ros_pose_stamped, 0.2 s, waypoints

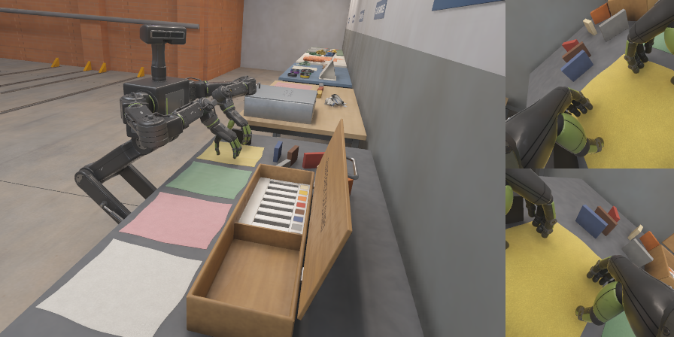R 393 -86 832, -3 9 -100, 96 27 0, 55, tips 15 12 124, 21 82 126, 4 82 125, -12 83 122, -28 84 109. L 378 69 837, 1 -9 -100, -100 7 -1, 55, tips 15 -12 124, 21 -82 126, 4 -82 125, -12 -83 121, -28 -84 109. Base. Camera 898 -1363 1357, -27 88 -39, 95 32 7
right_pose: {position: {x: 0.3927, y: -0.0864, z: 0.8317}, orientation: {x: -0.605, y: -0.795, z: -0.026, w: 0.037}}
right_gripper: {position: 0.0552}
right_thumb: {thumb_x: 0.0151, thumb_y: 0.0119, thumb_z: 0.1243}
right_index: {index_x: 0.0208, index_y: 0.0821, index_z: 0.1256}
right_middle: {middle_x: 0.0042, middle_y: 0.0820, middle_z: 0.1253}
right_ring: {ring_x: -0.0122, ring_y: 0.0829, ring_z: 0.1216}
right_little: {little_x: -0.0278, little_y: 0.0844, little_z: 0.1094}
left_pose: {position: {x: 0.3781, y: 0.0694, z: 0.8375}, orientation: {x: 0.679, y: -0.733, z: 0.035, w: 0.028}}
left_gripper: {position: 0.0551}
left_thumb: {thumb_x: 0.0153, thumb_y: -0.0119, thumb_z: 0.1242}
left_index: {index_x: 0.0208, index_y: -0.0821, index_z: 0.1256}
left_middle: {middle_x: 0.0043, middle_y: -0.0820, middle_z: 0.1252}
left_ring: {ring_x: -0.0122, ring_y: -0.0828, ring_z: 0.1215}
left_little: {little_x: -0.0277, little_y: -0.0841, little_z: 0.1093}
base: {forward: 0.0000, left: 0.0000, turn_left: 0.000}

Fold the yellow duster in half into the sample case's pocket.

right_pose: {position: {x: 0.3930, y: -0.0863, z: 0.8247}, orientation: {x: -0.605, y: -0.795, z: -0.028, w: 0.029}}
right_gripper: {position: 0.0551}
right_thumb: {thumb_x: 0.0152, thumb_y: 0.0117, thumb_z: 0.1243}
right_index: {index_x: 0.0208, index_y: 0.0820, index_z: 0.1256}
right_middle: {middle_x: 0.0042, middle_y: 0.0818, middle_z: 0.1252}
right_ring: {ring_x: -0.0123, ring_y: 0.0827, ring_z: 0.1216}
right_little: {little_x: -0.0279, little_y: 0.0850, little_z: 0.1093}
left_pose: {position: {x: 0.3779, y: 0.0687, z: 0.8295}, orientation: {x: 0.679, y: -0.733, z: 0.036, w: 0.022}}
left_gripper: {position: 0.0550}
left_thumb: {thumb_x: 0.0154, thumb_y: -0.0118, thumb_z: 0.1242}
left_index: {index_x: 0.0208, index_y: -0.0819, index_z: 0.1256}
left_middle: {middle_x: 0.0042, middle_y: -0.0818, middle_z: 0.1252}
left_ring: {ring_x: -0.0122, ring_y: -0.0829, ring_z: 0.1215}
left_little: {little_x: -0.0276, little_y: -0.0839, little_z: 0.1095}
